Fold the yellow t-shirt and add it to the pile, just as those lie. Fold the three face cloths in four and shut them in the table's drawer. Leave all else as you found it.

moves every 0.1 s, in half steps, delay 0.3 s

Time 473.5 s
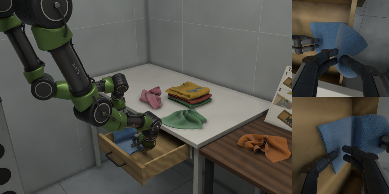C523 R481696562456558569464419545010t500486645i512513647m488513646e451605475 L462677584517598491439518577004t500509642i512488646m488488645e383608546

hold
L502502497502498501500
L505504494503498502500
L512508489506496505500
L514510486508494506500
L517514482508494506500
L517516482508494506500
L518518481509494507500
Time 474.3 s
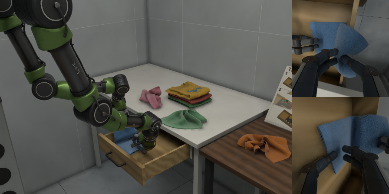C523 R481696562456558569464419545010t500486645i512513647m488513646e451605475 L463678583516598493438516577004t500509642i512488646m488488645e384607546

R499502494t500490503i500501500 L519518482509496507500
R506496487 L518520481509496507500
R512488479t500489503i500501500m500501500 L517518482509496507500
R515480471 L512516484508498506500
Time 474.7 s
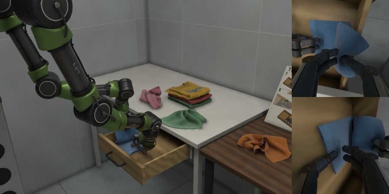C523 R481696562456558569464419545010t500486645i512513647m488513646e451605475 L466681580512599498434509575004t500509642i512488646m488488645e390606545

R518476471i500501500m500502500 L509512489506498505500
R518474471497500498500i500501500 L506510492
R521472471495500496500t500497499i500503500m500503500 L506508492503498502500
R526464464491500493500t500503498m500502500 L507510491502498504500
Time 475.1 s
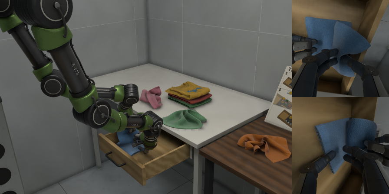C523 R482694560456558569464419546016t500480647i512514647m488513646e450606472 L469684577507600504432502573004t500509643i512488646m488489645e396604545

R533456455487500490500t500505498i500503500m500503500 L509512489505500504500
R537450450486500489500t500505498 L510514487505500504500
R540448450484500488500t500501499i500503500m500503500 L510516487505500504500
R536450452481500485500 L512516489505498504500
